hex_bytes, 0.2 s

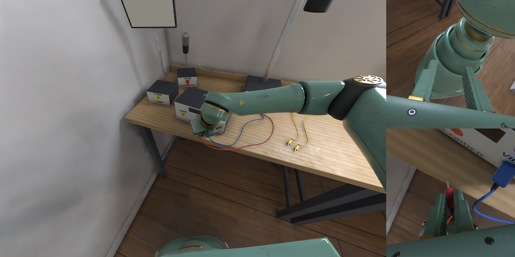R 36 422 354, -14 93 33, 94 2 34, 11. L -322 448 -110, 80 59 15, 28 -14 -95, 36. Base. Head -5 48. Camera 479, 0 74 67, 100 0 0

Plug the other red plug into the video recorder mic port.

8787AC8256718888C2FFF800800800800800800ACB800800800800800
